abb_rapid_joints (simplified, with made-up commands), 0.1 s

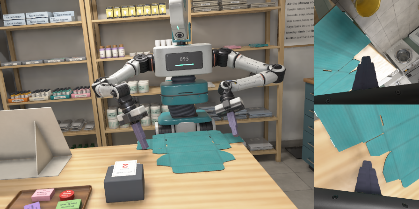R joints 64 45 -61 81 82 -80 61, 571 -234 40, 16 31 -94, 50 79 35, 0. L joints 66 50 -92 126 18 -76 55, 515 175 43, 74 -1 -67, 36 85 38, 0. Torso joints 403. Base. Camera 1736 -170 497, -97 0 -23, 2 100 -7
T_ROB_R: MoveAbsJ [63.8,44.8,-60.7,80.6,81.6,-79.5,61.5], v10, fine, tool0;
T_ROB_R: g_MoveTo 0.0;
T_ROB_L: MoveAbsJ [66.2,49.7,-91.6,126.5,17.9,-76.4,55.0], v10, fine, tool0;
T_ROB_L: g_MoveTo 0.0;
Set_torso [403.5];
Set_base [0.0,0.0,0.0];

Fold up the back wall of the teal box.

T_ROB_R: MoveAbsJ [62.7,43.9,-58.2,75.2,86.0,-78.7,62.8], v300, fine, tool0;
T_ROB_R: g_MoveTo 0.2;
T_ROB_L: MoveAbsJ [64.3,52.1,-95.2,129.0,7.0,-73.7,52.7], v150, fine, tool0;
